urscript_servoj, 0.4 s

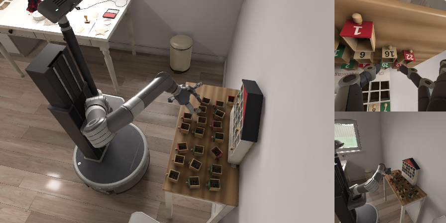R joints 60 57 107 125 -114 70 -35, 618 149 76, 69 19 -70, -17 98 10, 51, tips 0 -38 176, 30 124 157, 0 36 178, -30 125 157. Torso joints 463. Base. Camera 627 -616 1050, -14 56 -81, 97 24 -1
servoj([1.0474, 0.9906, 1.8703, 2.1805, -1.9841, 1.2192, -0.6109])
rq_move(170)
set_thumb([0.000, -0.038, 0.176])
set_index([0.030, 0.124, 0.157])
set_middle([0.000, 0.036, 0.178])
set_ring([-0.030, 0.125, 0.157])
set_torso([0.463])
set_base([0.000, 0.000, 0.0000])

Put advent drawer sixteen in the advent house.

servoj([1.0511, 0.9914, 1.8673, 2.2064, -1.9965, 1.2181, -0.5807])
